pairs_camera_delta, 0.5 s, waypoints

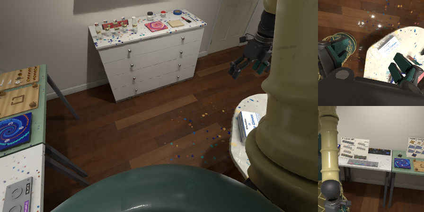R 374 -141 646, 0 63 78, 96 -22 17, 112. Base. Head -16 51. Camera 1637, 0 -63 -78

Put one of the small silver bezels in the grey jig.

position x=+0 y=+0 z=-1 rotation rx=+0.1 ry=+0.0 rz=+0.0 | base forward=+34 left=+0 turn_left=+0.1
